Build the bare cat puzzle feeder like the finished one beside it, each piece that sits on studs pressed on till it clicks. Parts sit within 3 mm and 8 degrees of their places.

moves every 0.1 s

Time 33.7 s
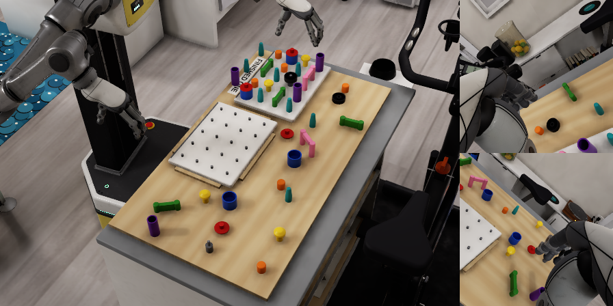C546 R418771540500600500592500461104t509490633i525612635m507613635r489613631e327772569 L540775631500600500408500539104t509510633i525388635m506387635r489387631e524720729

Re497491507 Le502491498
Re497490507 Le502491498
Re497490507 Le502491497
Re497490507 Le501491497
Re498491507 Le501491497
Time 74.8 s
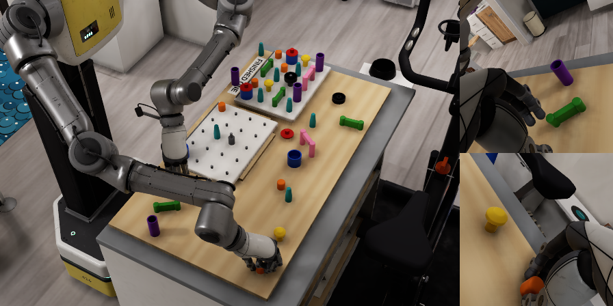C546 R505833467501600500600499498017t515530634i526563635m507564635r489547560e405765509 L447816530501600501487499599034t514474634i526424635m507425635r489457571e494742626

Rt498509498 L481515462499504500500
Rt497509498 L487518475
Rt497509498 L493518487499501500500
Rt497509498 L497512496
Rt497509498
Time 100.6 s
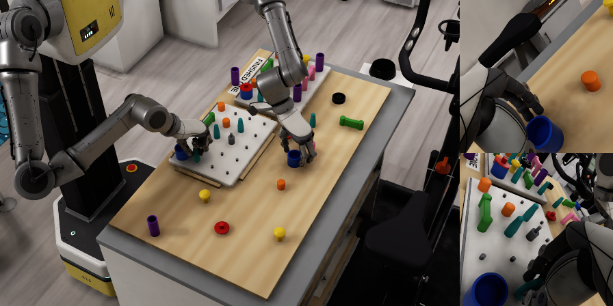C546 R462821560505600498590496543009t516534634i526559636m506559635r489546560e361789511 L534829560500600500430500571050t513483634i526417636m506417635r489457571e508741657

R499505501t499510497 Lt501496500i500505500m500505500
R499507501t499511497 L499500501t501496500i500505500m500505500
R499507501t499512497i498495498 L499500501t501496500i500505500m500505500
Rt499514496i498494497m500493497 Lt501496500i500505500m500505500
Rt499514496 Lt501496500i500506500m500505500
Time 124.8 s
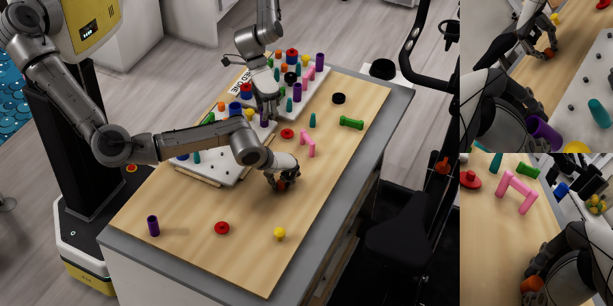C546 R523833537500600500593500537016t516532634i526564636m506565635r489546561e413774523 L514821597502600495454505589017t516467634i527434635m506434634r489454560e511731698

R497490502t501514496i499492497m500494497 L499505501t501492498i499504499m500504499
R492483504t501514496 L498500501t500501500i500499500m499500500
R482479510t501514496 L498499501
R471479517500501500500t501514496 L499497501i500499500m500499500
R462481523t501514496e474509484 L501489503500499500500t500500499i500499500
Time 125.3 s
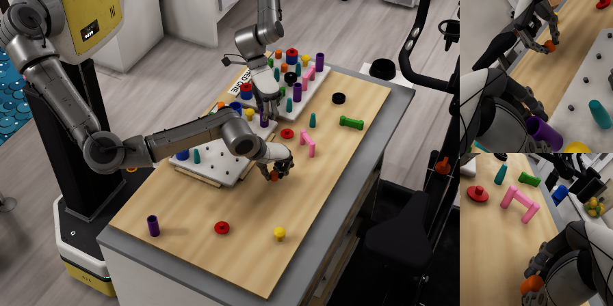C546 R516825541501600499593500537016t516532634i526564635m506565635r489547560e406775518 L514821597501600496454504589022t515470634i528432635m506433634r489454560e511730698

R456487526500501501500t501514496 L506480505500497500500t500502500i500497500m500497500
R455492527501501501500t501514496 L518475510500494500500t499506500i499493500m500492500r500501504
R455495527501502501500t501514496 L529477516501490500500t499508500i499490499m500489500r500501506
R455498527t501514496 L539482521501486500500t498510500i498488500m501487501r500501507
R455500527500501501500t501514496 L544488524501483501500t498510500i499489500m501488501r500501506e498489510
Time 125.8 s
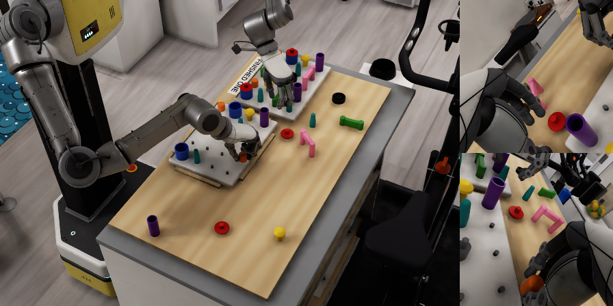C546 R494821556501600500594500534016t516532634i526564635m506565635r489547560e390783514 L526810604502600497442503581041t514478634i527420635m506421635r489455566e510722704

R455500528500501501500t501514496 L545492525500481501500t498510500i499491500m501488501r500501505e498492506
R454500528501502501500t501514496 L545495524500481500500t499509500i500492500m500491500r500501503
R454501527t501514496 L544498524501481500500m500495500r500501502
R455501527500501500500t501514496 L543501524501481500500
R457501526500501500500t501514496 L543504524501481500500
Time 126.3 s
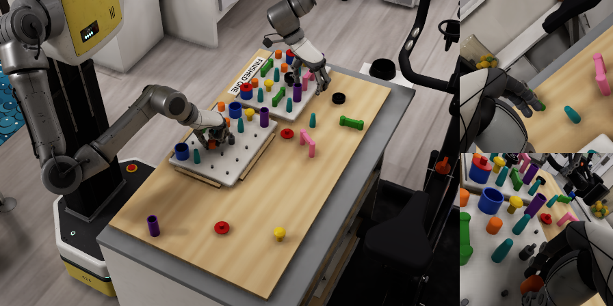C546 R471820571501600500595499531016t516532634i526564635m506565635r489547560e375793517 L551808616500600498418501557065t512490634i526409635m507409635r489457571e509720707

R461500524500501501500t501514496 L544508524501481500500
R470500518t501514496 L544514523501482500500
R480500512t501514496 L541521521501485500500
R489501506t501514496 L532529517501489499500
Rt501514496 L522532512501492499500
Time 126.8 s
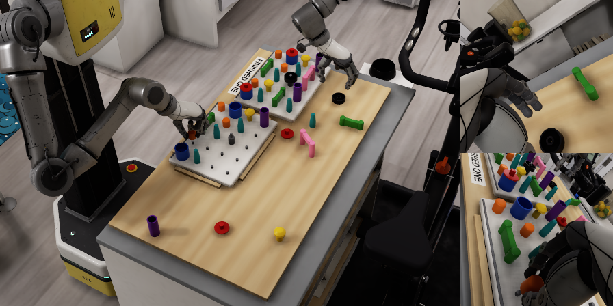C546 R458821579500600500595500530016t516532634i526564635m506565635r489547560e368798520 L573818627499600500405499531065t512490634i526408635m507408635r489457571e510727702

Rt501514496 L511530507500495499500
Rt501514496 L503523502
Rt501514496 L499512500
Rt501514496 L498503499
Rt501514496
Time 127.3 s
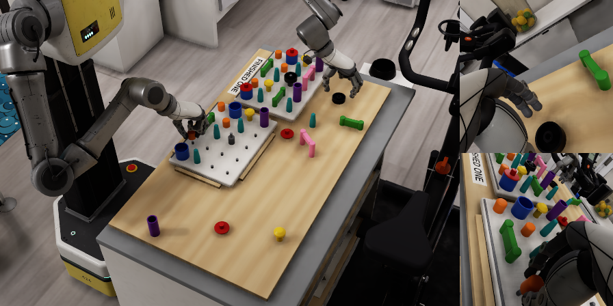C546 R458821579500600500595500531016t516532634i526564635m506565635r489547560e368798520 L577828628499600500404500526065t512490634i526408635m507408635r489457571e510734699

Rt501514496
Rt501514496
Rt501514496 Lt500498500i500501500
R499502500501500499500t501514496 L499502500t501495500i500504500m500504500
R498507501503500498500t500514496 L499507500t501494500i500505500m500505500
R498510500t500514496 L498511499t501495500i500505500m500505500
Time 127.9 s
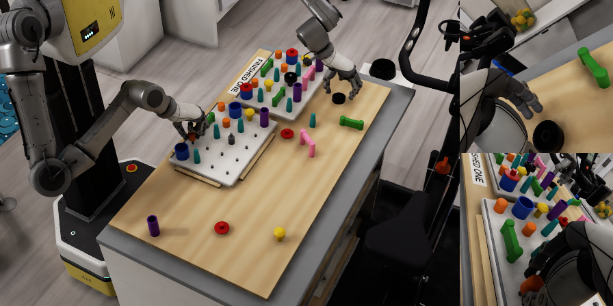C546 R458823580501600502595498530016t516532634i526564635m506565635r489547560e366798521 L577830628500600500404500526057t513485634i526413635m507412635r489457571e510735698

R498510500t500514496 L498511499t501496500i500505500m500505500
R499508500t500514496 L499508500t501496500i500505500m500505500
R499506500t500514496 L499504500i500505500m500505500
R499505500t500514496 Lt501497500i500505500m500505500
R499505500t500514496 Lt501497500i500505500m500505500
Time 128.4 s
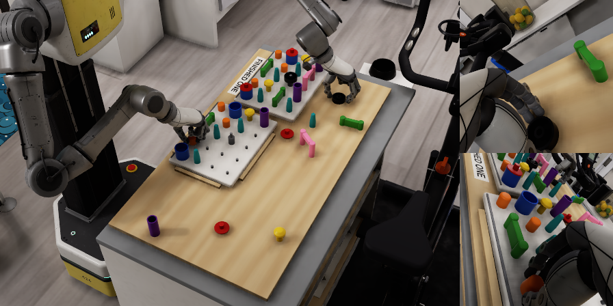C546 R458827580502600502595498531016t516532634i526564635m506565635r489547560e363799522 L577833628500600500404500526044t514480634i526420635m507420635r489457571e510737697

R499504500t500514496 Lt501496500i500505500m500505500
Rt500514496 Li500505500m500505500
Rt500514496 L499499500t500501500i500502500m500505500
Rt500514496m500494498 Lt500497500i499501500m500501500
Rt500514496i498492497 Lt501490499i499503500m500502499r500499498
Rt500514496 Lt501484497i499506498m500504498r500500497
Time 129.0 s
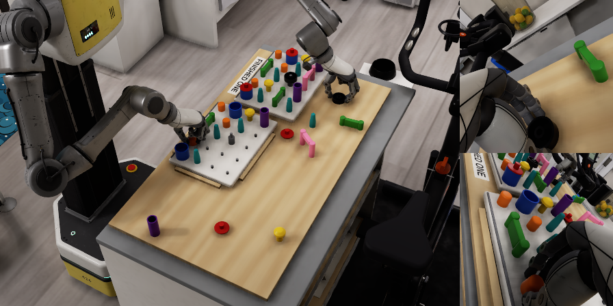C546 R458827580502600502595498531016t516532634i526564635m507565635r489547560e363800522 L577833628500600500404500526038t514478634i526424636m507424636r489456570e510737697

Rt500514496 Lt501485497i499507498m500506498r500500497
Rt500514496 Lt501485497i499509498m500508498r500500497
R498501500t501523493i497488496m500490496r500499501 Lt501486497r500500497
R498503499t503535485i496482493m499484492 Lt501486497r500500497
R498505499t504538483i496480492m499483491 Lt501485497r500499497
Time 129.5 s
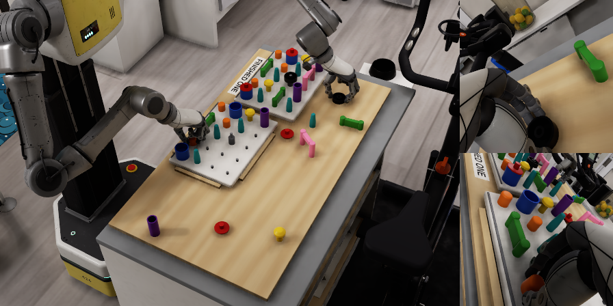C546 R458828580502600502595497531015t516534634i525564635m506565635r489546561e363800522 L577833628500600500404500526037t514477634i526424635m507424635r489456565e510737697

R498509499t504538483i497479491m499482491 Lt501485497r500499497
R497512499t503537483i497478491r500501499 Lt501485497r500499497
R497514498t504537483i497479492 Lt501485497r500499497
R497515499t504537483 Lt501485497
Rt504537483 Lt501485497r500499498
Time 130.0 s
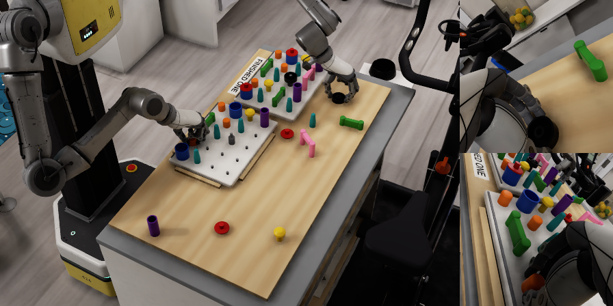C546 R458828580503600503595496530014t516534633i526564636m507565634r489547560e362800523 L576833628500600500404500526037t514477634i526424635m507424636r489455561e510737697

Rt504537483 Lt501485497r500499499
Rt504537483 Lt501485497
Rt504537484 Lt501485497
R498511499t502521493i498489496m499490496 L499494499t501485497
R498503500t500502500i500499500m500499500 L497484499t501485497
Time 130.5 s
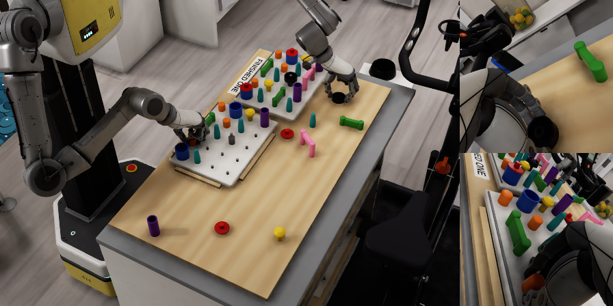C546 R458828580502600502595497530014t516534633i526564636m506565634r489547560e362800523 L576832628500600500404500526037t514477634i526424635m507424636r489454560e510737697

R498499500t500499500i500501500m500500501 L493472496500501500500t501485497
R499499500m501500500 L486463492500503500500t501485497
R498495500i499501500m500501500 L475460485500506500500t501485497
R499485499t500500499 L465463480501508500500t501485497
R502475495t500497499i500504499m500504499 L458471476501510500500t501485497
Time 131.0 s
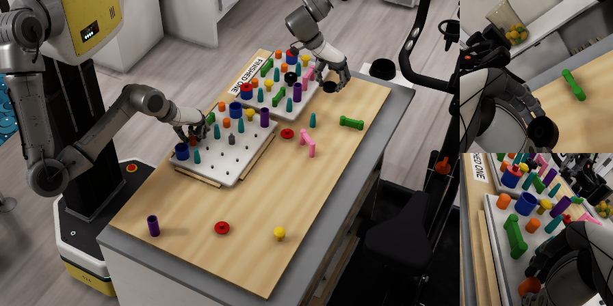C546 R458824579502600502595498531020t515531633i526567636m507567635r489547560e364799522 L565815622501600500406501535037t514477634i526424635m507424636r489454560e510726703

R507468488500501500500t499492500i500511499m500509500r500498505 L454479473500511501500t500485497
R513468480t498490500i500514499m500511500r500497507 L452485471500513501500t500485497
R521473471500502500500t498489501i499513500m500512501r500497507 L451490471500514501500t500485497
R526482464500502500500t498490500i500510500m500511500r500499506 L450494471501515501500t500485497
R529490459500502500500t499494500m500507500 L449497470501515501500t500485497
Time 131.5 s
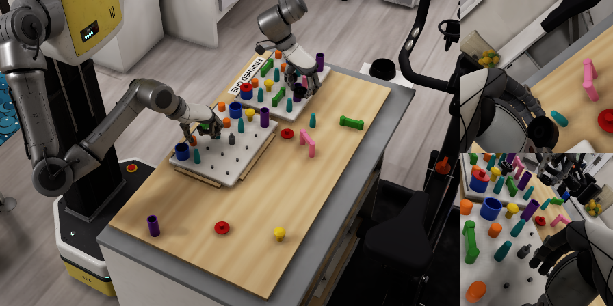C546 R468811565501600502596498528051t513517634i526584635m507584635r489544569e372790513 L540809608500600500418500557037t514477634i526424635m507425636r489454560e510721702

R530495457500503500500t500498500i500503500m500503500r500500503 L450498470500515500500t500485497e504501484
R531498456499503500500 L450499471500515500500t500485497e504502480
R531499456499503499500 L450500471500514501500t500485497e505503480
R531500456499503499500 L450501471500514501500t500485497e504507476
R532498456499504499500 L452500471500514500500t500485497e504506474
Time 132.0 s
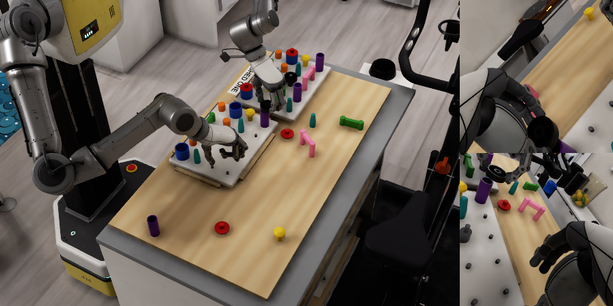C546 R484811541501600502597499523053t513516634i526586635m507586635r489544571e377780506 L514809593501600500435500576037t514477634i526424635m507425636r489454560e512722693

R531500457499504500500 L451503472500514500500t500485497
R531500457499503500500 L452504472500512501500t500485497
R532500457499503499500 L454504473500511501500t500485497
R531501457499503499500 L461506478499509500500t500485497
R531502458499503500500 L472509485499507500500t500485497
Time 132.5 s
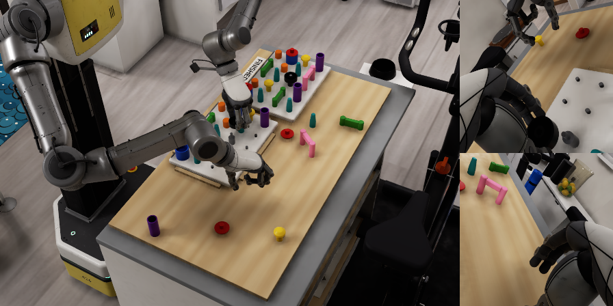C546 R501812517500600501598500517053t513516634i526586635m507586635r489544571e387772504 L491812580501600500452500588037t514477634i526424635m507425636r489454560e513728677

R531504458499503500500 L483508492t500485497
R532505458499503499500 L493504497t500485497
R530508460499503499500 Lt500485497
R527512463 Lt500485497
R522515471498502500500 Lt500485497
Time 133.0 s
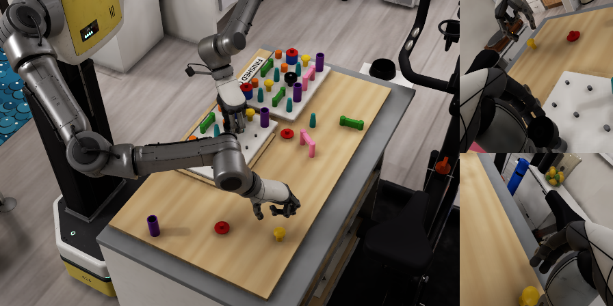C546 R516816495500600502599500513053t513516634i526586635m507586635r489544571e403764507 L488813579500600500453500588037t514477634i526424635m507425636r489454560e512730674

R514516481 Lt500485497
R506514491 Lt500485497
R501508498 Lt500485497
Lt500485497
Lt500485497
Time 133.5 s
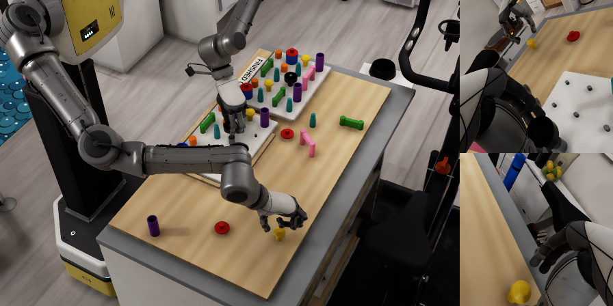C546 R519821491500600500599500512053t513516634i526586635m507586635r489544571e410762511 L488813579500600500453500588037t514477634i526424635m507425636r489454560e512730674

Lt500485497
Lt500485497
Lt500485497
R499499502 L499500502t500485497
Lt500485497
Lt500485497
L500499501t500485497
Lt500485497
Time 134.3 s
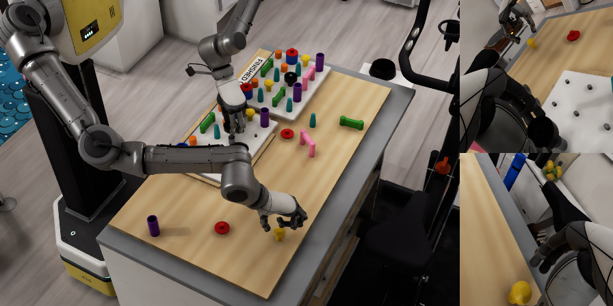C546 R519821491500600500599500512053t513516634i526586635m507586635r489544571e410763511 L488814579500600500453500588037t514477634i526424635m507425636r489454560e512730675

Rt500502500i500499500m500499500 Lt500485497
R499505502t501506500i500495500m500495500 L499503500t500485497
R498512502 L499507499t500485497
R498515502i500495500m500495500 L500509500t500485497
R498513501t500503500i500496500m500495500 L500508500t500485497
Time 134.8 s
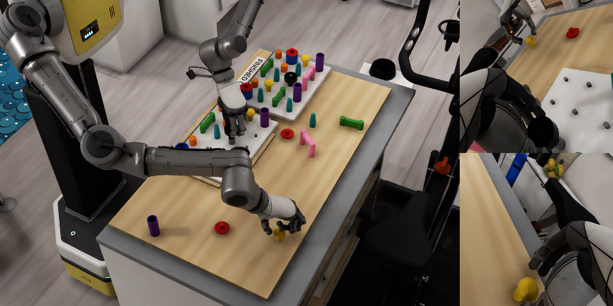C546 R519826491500600500599500512042t514522634i526580635m507580635r489544571e411764513 L489817579500600500453500588037t514477634i526424635m507425636r489454560e512732674

R498509501t500503500i500496500m500495500 L499508501t500485497
R498505501t500503500i500496500m500495500 L498507501t500485497
Rt500503500i500496500m500495500 L498507501t500485497
Rt500503500i500496500m500495500 L499508501t500485497
Rt501503500i500496500m500495500 L500508501t499485497
